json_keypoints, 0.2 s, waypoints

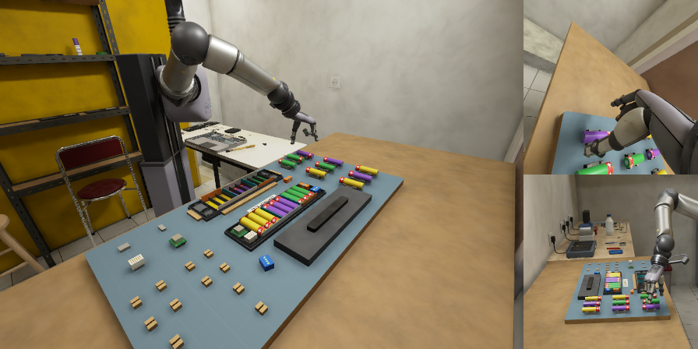R 509 -170 78, 2 2 -100, 97 25 3, 54, tips 12 -6 104, 13 85 105, 5 36 63, -8 34 55. Base. Camera 420 -1004 350, -8 90 -44, 100 7 -4
{"arm": {"points": [506.5, -171.7, 198.0, 473.7, -178.7, 77.0, 545.0, -160.6, 79.0], "thumb": [12.2, -5.6, 104.2], "index": [12.7, 84.6, 105.2], "middle": [5.1, 36.4, 62.5], "ring": [-8.1, 34.1, 55.4]}, "base": [0.0, 0.0, 0.000]}

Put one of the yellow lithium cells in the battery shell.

{"arm": {"points": [518.6, -258.5, 197.3, 484.5, -250.4, 76.8, 555.8, -267.3, 77.8], "thumb": [12.2, -5.5, 104.2], "index": [12.7, 84.2, 104.7], "middle": [5.1, 36.4, 62.4], "ring": [-8.1, 34.0, 55.5]}, "base": [-0.1, -0.2, 0.000]}
